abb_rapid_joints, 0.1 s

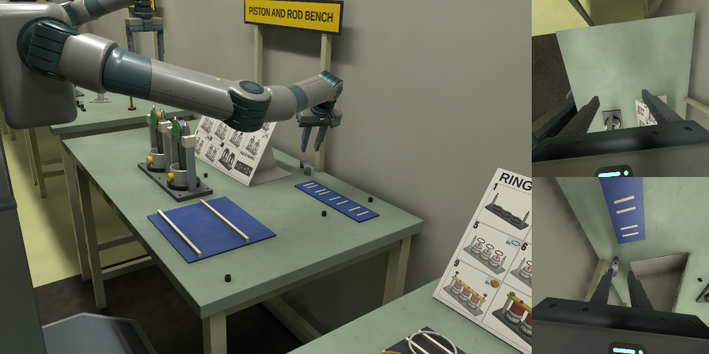R joints 69 36 -65 60 92 -72 -51, 795 -255 122, 18 46 -87, -93 37 0, 34. L joints 94 65 -75 117 100 -106 144, 501 379 329, 0 0 -100, 100 3 0, 100. Torso joints 803. Base. Camera -128 -1360 604, 52 77 -38, 83 -56 1
T_ROB_R: MoveAbsJ [69.2,35.5,-65.2,60.1,92.2,-71.9,-51.3], vmax, fine, tool0;
T_ROB_R: g_MoveTo 33.8;
T_ROB_L: MoveAbsJ [93.9,65.5,-74.6,116.7,100.2,-105.9,144.5], vmax, fine, tool0;
T_ROB_L: g_MoveTo 99.7;
Set_torso [802.6];
Set_base [0.0,0.0,0.0];

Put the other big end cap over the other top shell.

T_ROB_R: MoveAbsJ [69.1,30.0,-65.5,53.1,91.0,-70.1,-53.1], vmax, fine, tool0;
Set_base [0.0,-0.1,0.0];
